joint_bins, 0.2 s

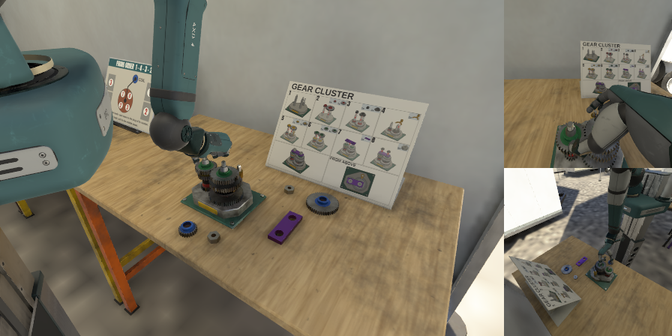R joints -40 69 132 -71 51, 350 294 152, -2 60 -80, 100 4 1, 42, tips 15 7 125, 15 85 126, 6 43 74. Torso joints 903. Base. Camera 174 -351 529, 35 77 -53, 90 -43 -2

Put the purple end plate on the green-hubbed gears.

148 130 137 110 136 101 128 131 128 128 126 128 128 129 128 128 128 128 128
